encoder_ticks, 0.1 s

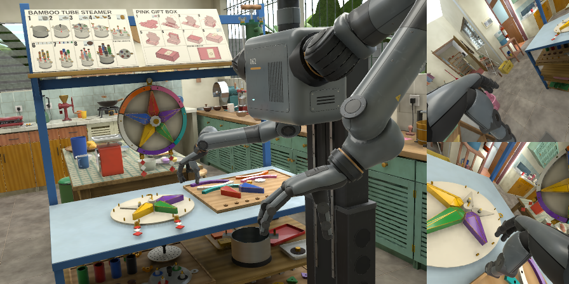R joints -42 10 34 110 20 -47 20, 167 -619 922, 0 1 -100, 58 -81 -1, 59, tips 17 8 124, 27 84 125, 6 84 124, -13 40 67. L joints 48 134 -97 134 -159 -17 -123, 300 368 1083, 18 -10 -98, -86 47 -20, 96, tips 17 13 122, 29 -106 123, 6 -107 125, -18 -107 121. Torso joints 852. Base. Camera 698 952 1381, -38 -91 -18, -92 40 -7
1570,2167,2434,3303,2280,1509,2280,59,17,8,124,27,84,125,6,84,124,-13,40,67,2599,3578,942,3574,236,1849,646,96,17,13,122,29,-106,123,6,-107,125,-18,-107,121,852,0,0,2048

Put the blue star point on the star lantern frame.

1472,2227,2412,3308,2431,1587,2172,59,17,8,124,27,85,125,6,84,124,-13,40,66,2598,3578,943,3575,235,1850,646,96,17,13,122,29,-106,124,6,-107,125,-18,-107,121,852,0,0,2048
